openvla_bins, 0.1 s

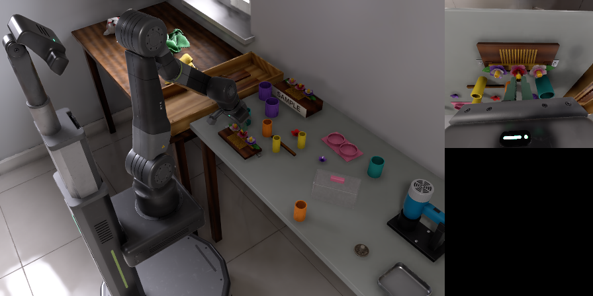R 75 -78 1530, 33 50 80, -64 -50 58, 10. Base. Camera 1068, -5 -73 -69

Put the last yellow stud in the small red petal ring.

128 129 129 128 128 128 0 128 128 128
